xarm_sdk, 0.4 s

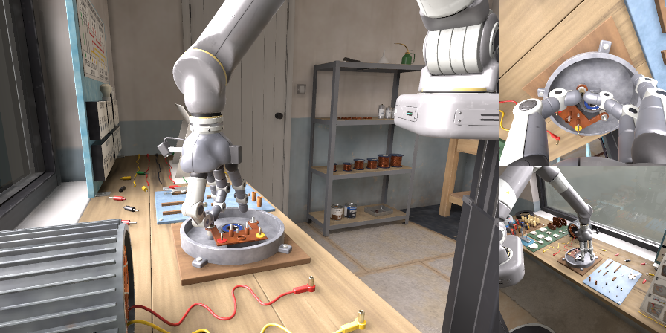R 543 260 51, 0 -5 -100, -13 -99 5, 3, tips 0 -15 159, 30 94 176, 0 12 161, -30 95 177. Base. Camera 339 792 286, 23 -95 -22, -97 -23 0
arm.set_servo_cartesian([542.7, 259.6, 50.9, 177.1, -0.2, -7.4])
arm.set_gripper_position(18)
arm.move_thumb(0.0, -14.9, 158.9)
arm.move_index(30.3, 94.1, 175.9)
arm.move_middle(0.0, 11.6, 161.2)
arm.move_ring(-30.3, 94.8, 176.5)
base.move(0.0, 0.0, 0.0)

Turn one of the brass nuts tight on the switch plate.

arm.set_servo_cartesian([542.4, 258.9, 49.7, 177.0, -0.2, -7.1])
arm.set_gripper_position(34)
arm.move_thumb(0.0, -17.1, 159.1)
arm.move_index(30.3, 94.2, 175.8)
arm.move_middle(0.0, 12.6, 161.2)
arm.move_ring(-30.3, 94.7, 176.6)
base.move(0.1, 0.0, 0.0)
